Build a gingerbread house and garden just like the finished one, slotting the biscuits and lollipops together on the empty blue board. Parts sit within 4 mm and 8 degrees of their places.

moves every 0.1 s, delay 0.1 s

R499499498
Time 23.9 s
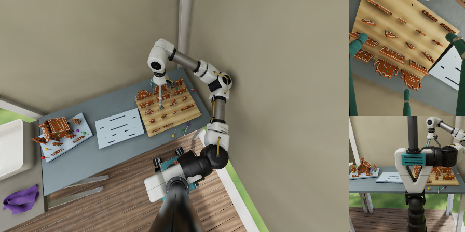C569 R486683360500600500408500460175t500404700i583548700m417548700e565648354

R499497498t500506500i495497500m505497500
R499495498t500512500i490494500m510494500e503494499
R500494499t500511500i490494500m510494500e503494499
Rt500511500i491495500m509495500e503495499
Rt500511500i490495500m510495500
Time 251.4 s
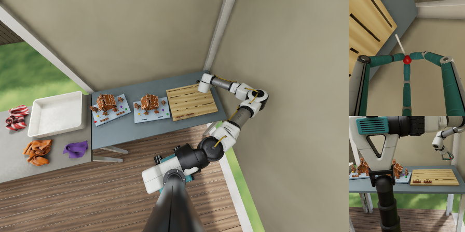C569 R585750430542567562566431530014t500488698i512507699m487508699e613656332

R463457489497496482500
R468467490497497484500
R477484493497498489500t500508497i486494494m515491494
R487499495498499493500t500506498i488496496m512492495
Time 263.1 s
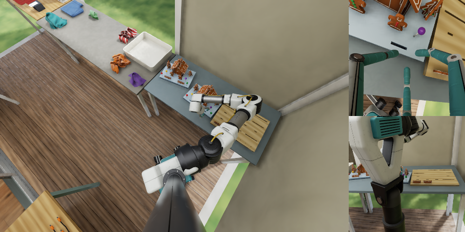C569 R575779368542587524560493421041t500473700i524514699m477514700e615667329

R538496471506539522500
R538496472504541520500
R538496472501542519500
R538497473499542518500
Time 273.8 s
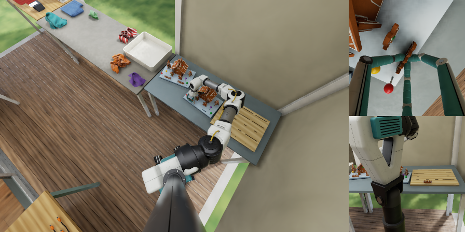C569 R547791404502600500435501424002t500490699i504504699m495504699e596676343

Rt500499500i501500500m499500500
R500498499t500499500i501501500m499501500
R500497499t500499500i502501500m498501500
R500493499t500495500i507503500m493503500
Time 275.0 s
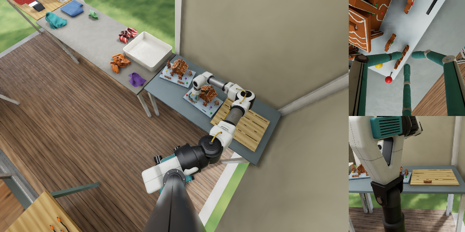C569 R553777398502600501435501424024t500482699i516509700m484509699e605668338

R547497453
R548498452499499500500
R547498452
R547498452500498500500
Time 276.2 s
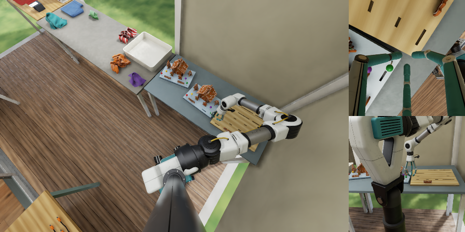C569 R600776352501600500438500422024t500482699i516509700m484509699e635648293

R547498452499499500500
R547499453499499500500e504481458
R545501455e503485459
R538509461500499500500
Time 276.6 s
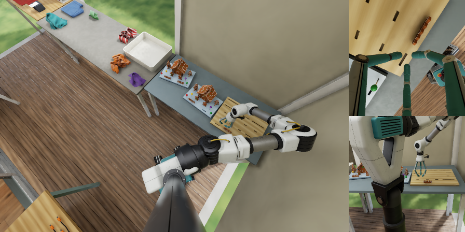C569 R616776337500600499439500421024t500482699i516509700m484509699e637641278

R529518470
R517522482
R508520492
R502512497
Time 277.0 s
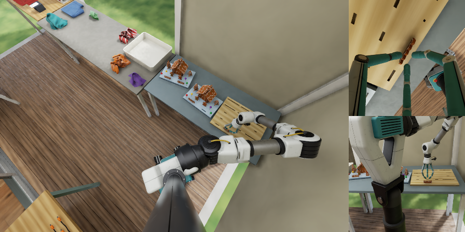C569 R626782327500600500439500420024t500482699i516509700m484509699e637639271

R499505499500500500500
hold
R498499499
hold
hold
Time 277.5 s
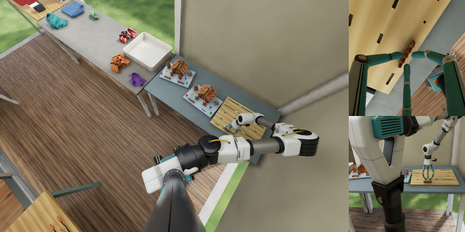C569 R626784327500600500439500420024t500482699i516509700m484509699e637640273

hold
hold
R497499501
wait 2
R498499500
hold
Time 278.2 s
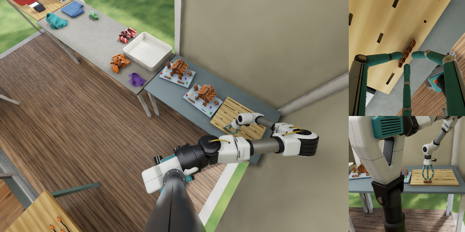C569 R626784327500600500439500420024t500482699i516509700m484509699e637640273

hold
R498506499
R497512498
R497517498
R498517499
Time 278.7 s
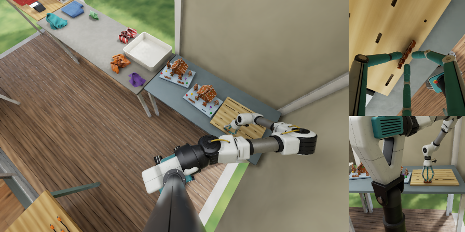C569 R626787327500600499439499420024t500482699i516509700m484509699e637641275

R499512499
hold
R498501499
hold
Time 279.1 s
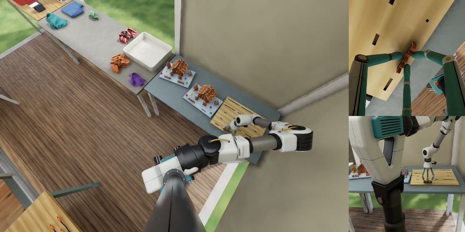C569 R626791327500600499439499420024t500482699i516509700m484509699e637643278

hold
R498500499t500505500i496497500m504498500
R498500499501500500500
Rt500505500i496497500m504498500
Rt500505500i495498500m504498500
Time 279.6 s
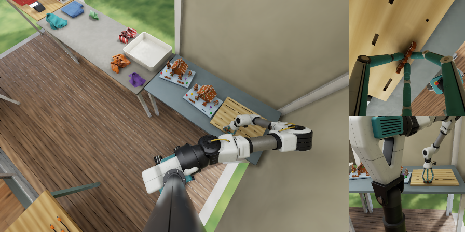C569 R626792326500600500439500420014t500487699i512506700m488507699e637644278

Rt500505500i495498500m504498500
Rt500499500i499500500m504497500
R498499500t500499500m504497500
Rm504496500
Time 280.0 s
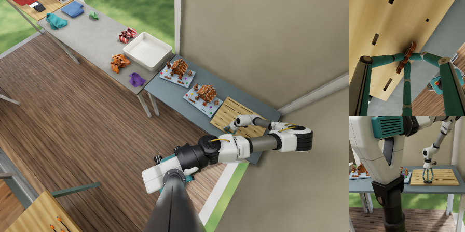C569 R626792327500600500439500420010t500487700i509506700m492505700e637643278

Rt500502499i498498499m501498499
Rt500510496i488493495m509494495
Rt500518493i479488490m518488490
R499498499t500522492i478486489m523485488
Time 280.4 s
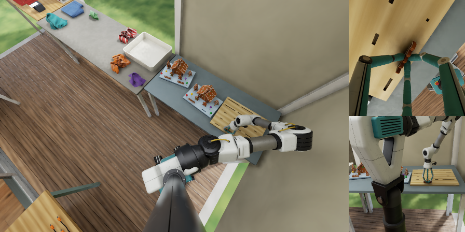C569 R625792327500600500439500420003t500489699i504504698m495504698e637644278

R499493499i481486490
R498487499t500520492m521485489e501499490
R498480500t500519492i481485490
R496475502i479486489m522485488
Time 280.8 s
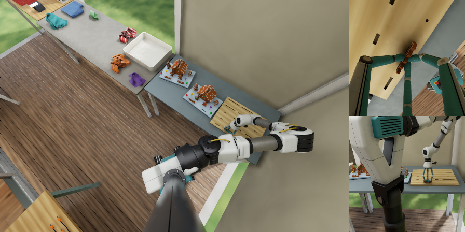C569 R625790326500600500439500420002t500490698i504504698m496504698e637643277

R489469509
R480467518
R469471530e499502511
R460479540500501500500e499510524
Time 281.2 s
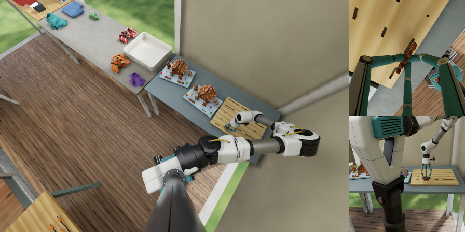C569 R622780331500600501439500420002t500490698i504505698m496505698e637639273

R455485545500502500500e498517534
R453487548e496520540
R453488548500502500500e494520543
R452488547e492521544
